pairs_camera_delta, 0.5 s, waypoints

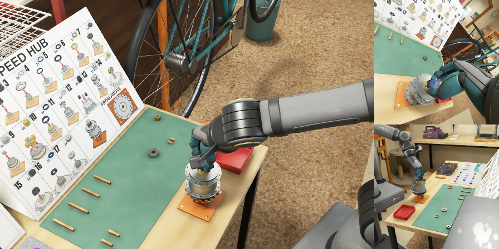R 33 74 799, 0 74 67, -39 -62 68, 18, tips 13 24 104, 20 55 105, 5 54 105. Camera 722, 1 -74 -68

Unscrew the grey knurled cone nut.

position x=+0 y=-2 z=-2 rotation rx=+0.2 ry=-53.9 rz=-49.0 grip=-15 thumb thumb_x=+1 thumb_y=+21 thumb_z=-7 index index_x=-2 index_y=-10 index_z=-3 middle middle_x=+0 middle_y=-9 middle_z=-3
